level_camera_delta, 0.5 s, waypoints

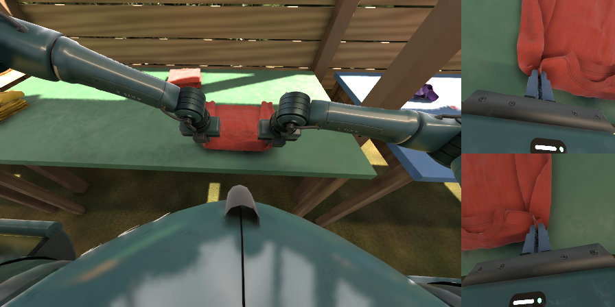R 136 387 362, 2 91 42, 100 0 -5, 4. L -85 389 377, 2 91 41, 100 0 -5, 4. Base. Head 3 52. Camera 433, 0 78 62, 100 0 0

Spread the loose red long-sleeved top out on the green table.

R500481497518500499499 L496482496517500500497 B500500500
